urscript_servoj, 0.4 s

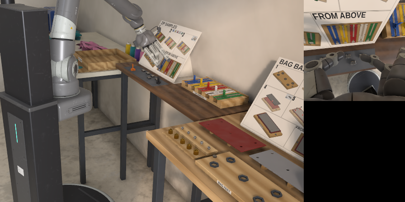R joints -34 14 -32 111 -32 43 127, 631 -41 950, 37 -31 -87, -51 -86 9, 44, tips 0 -41 167, 30 124 157, 0 27 160, -30 125 157. Torso joints 620. Camera -727 -1152 1406, 72 59 -37, 65 -76 5
servoj([-0.5875, 0.2468, -0.5531, 1.9411, -0.5635, 0.7535, 2.2190])
rq_move(181)
set_thumb([0.000, -0.041, 0.167])
set_index([0.030, 0.124, 0.157])
set_middle([0.000, 0.027, 0.160])
set_ring([-0.030, 0.125, 0.157])
set_torso([0.620])

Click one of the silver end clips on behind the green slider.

servoj([-0.6990, 0.4030, -0.5206, 1.7997, -0.5817, 0.8518, 2.3691])
rq_move(202)
set_thumb([0.000, -0.028, 0.158])
set_middle([0.000, 0.027, 0.161])
